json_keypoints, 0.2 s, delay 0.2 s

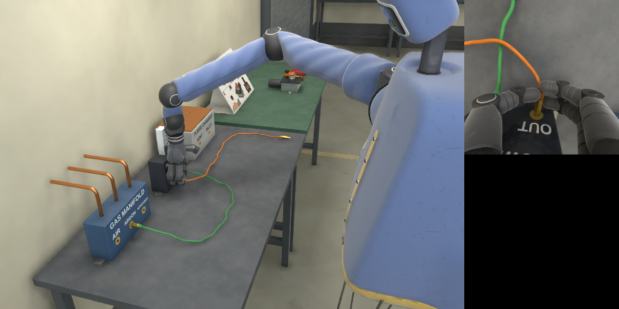R 810 -375 46, -1 0 -100, -11 99 0, 0, tips 0 -13 158, 15 6 159, -15 12 161. Base. Camera 181 858 900, 28 -83 -48, -95 -30 -3
{"arm": {"points": [811.5, -374.7, 166.0, 811.6, -384.5, 46.0, 809.4, -364.6, 46.0], "thumb": [0.0, -13.4, 157.7], "index": [15.2, 5.9, 159.4], "middle": [-15.2, 12.4, 160.5]}, "base": [0.0, 0.0, 0.000]}

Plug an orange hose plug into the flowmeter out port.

{"arm": {"points": [823.6, -374.5, 167.1, 823.9, -384.4, 47.1, 821.7, -364.5, 47.1], "thumb": [0.0, 3.4, 146.6], "index": [15.2, -6.0, 151.7], "middle": [-15.2, -4.6, 151.0]}}
